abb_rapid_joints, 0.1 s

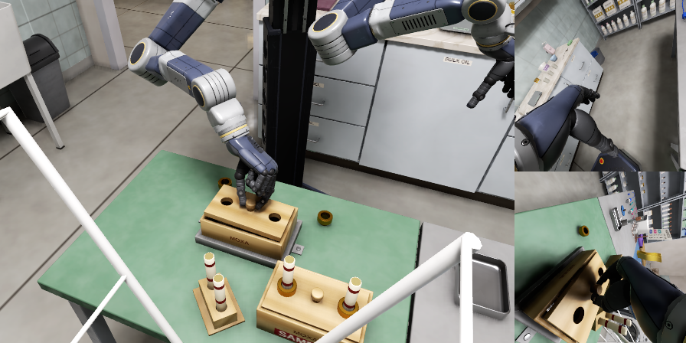R joints 65 45 -84 97 50 -57 -53, 530 -211 103, 42 -25 -87, 39 92 -8, 8, tips 15 31 124, 15 62 125, 6 45 62, -10 43 56, -22 42 51. L joints -43 66 65 98 -96 -93 51, 448 315 256, 4 -2 -100, 20 -98 3, 96, tips 15 12 123, 21 -106 124, 4 -106 125, -13 -107 122, -28 -104 102. Torso joints 656. Base. Camera 1086 -282 682, -74 11 -66, 14 99 1
T_ROB_R: MoveAbsJ [64.8,44.7,-84.2,96.7,49.9,-57.4,-53.4], vmax, fine, tool0;
T_ROB_R: g_MoveTo 8.1;
T_ROB_R: Set_thumb [15.3,30.8,124.4];
T_ROB_R: Set_index [15.3,62.5,124.9];
T_ROB_R: Set_middle [6.4,45.3,62.5];
T_ROB_R: Set_ring [-9.9,42.9,55.8];
T_ROB_R: Set_little [-21.8,41.9,50.7];
T_ROB_L: MoveAbsJ [-43.5,66.4,65.1,97.6,-95.8,-93.5,51.2], vmax, fine, tool0;
T_ROB_L: g_MoveTo 96.0;
T_ROB_L: Set_thumb [15.0,12.0,123.1];
T_ROB_L: Set_index [21.1,-105.7,124.2];
T_ROB_L: Set_middle [4.0,-106.2,125.3];
T_ROB_L: Set_ring [-12.6,-106.9,121.5];
T_ROB_L: Set_little [-28.2,-104.4,102.2];
Set_torso [656.3];
Set_base [0.0,0.0,0.0];

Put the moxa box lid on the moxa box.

T_ROB_R: MoveAbsJ [65.5,44.1,-84.1,95.5,51.9,-56.4,-55.2], vmax, fine, tool0;
T_ROB_R: g_MoveTo 0.0;
T_ROB_R: Set_thumb [14.8,40.0,122.2];
T_ROB_R: Set_index [16.3,54.1,122.4];
T_ROB_R: Set_middle [6.4,44.6,63.0];
T_ROB_R: Set_ring [-10.0,43.1,55.7];
T_ROB_R: Set_little [-21.4,41.9,50.6];
T_ROB_L: MoveAbsJ [-43.4,66.4,65.1,97.5,-95.8,-93.5,51.3], vmax, fine, tool0;
Set_base [-0.1,0.1,0.0];
